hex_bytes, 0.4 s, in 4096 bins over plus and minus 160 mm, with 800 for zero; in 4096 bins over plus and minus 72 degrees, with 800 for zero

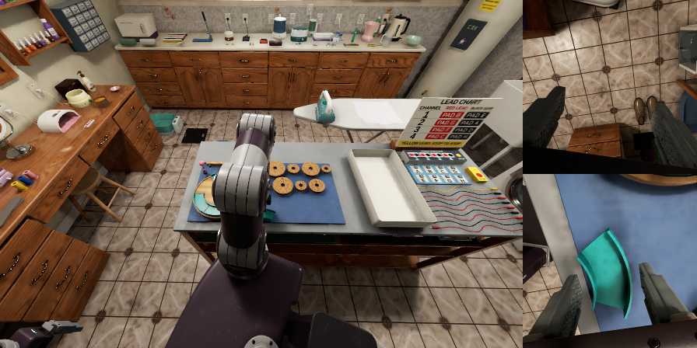R -5 788 399, 0 100 -1, 2 1 100, 63. L -508 632 -69, 0 100 0, -36 0 -93, 94. Base. Head -69 52. Camera 851, 0 79 61, 100 0 0

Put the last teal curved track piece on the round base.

78D8018378008008005388017FC7FF800800800000800800800800800
